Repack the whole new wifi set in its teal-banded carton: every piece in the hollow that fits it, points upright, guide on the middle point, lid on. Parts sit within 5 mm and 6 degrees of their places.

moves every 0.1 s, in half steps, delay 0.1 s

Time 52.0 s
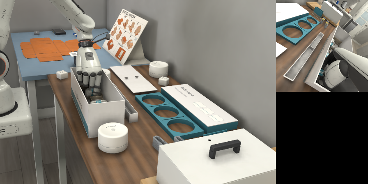C524 R455652594495598518530518407013t521543676i522591677m509564589r486561580l469559572e392518550

Rt500499500i500501500
Rt500498500i500501500
Rt500498500i500502500
hold
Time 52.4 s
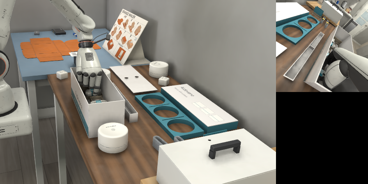C524 R455652594495598518530519407017t521540676i522593678m509564589r486561580l469559572e392518550

R500498498498500500500
Ri500499500
hold
R498498498
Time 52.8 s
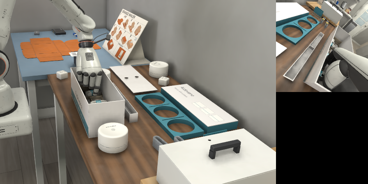C524 R455652593495598517530518406018t521540676i522593678m509564589r486561580l469559572e392518550

hold
hold
R500478498r501500500l499500500
R500456498
R500428498t500498500i500501500m500500503r500497504l500499502
